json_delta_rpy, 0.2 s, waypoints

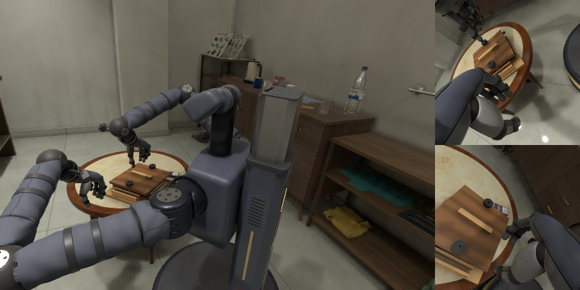R 463 -62 678, -1 0 -100, 10 -100 0, 43, tips 15 18 125, 24 76 125, 6 76 125, -10 40 66, -22 39 60. L 432 183 647, 0 0 -100, -10 99 0, 36, tips 15 -21 124, 21 -72 126, 4 -72 126, -12 -73 122, -28 -75 109. Base. Camera -225 621 1199, 38 -83 -41, -89 -45 9

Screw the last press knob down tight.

{"done": true}
